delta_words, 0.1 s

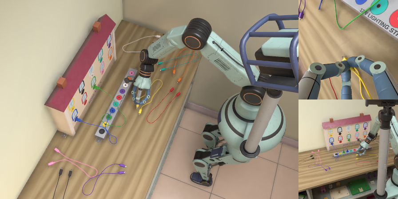R 11 1564 868, -19 77 -60, 20 63 75, 1, tips 0 -4 142, 10 1 145, -12 2 145. Base. Camera 2420, 4 87 49, 100 -4 0

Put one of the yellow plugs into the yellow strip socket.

R left 13 up 39 near 14 tipaway 11 ccw 5 open 25t500517488i468486473m532486475 B500500500
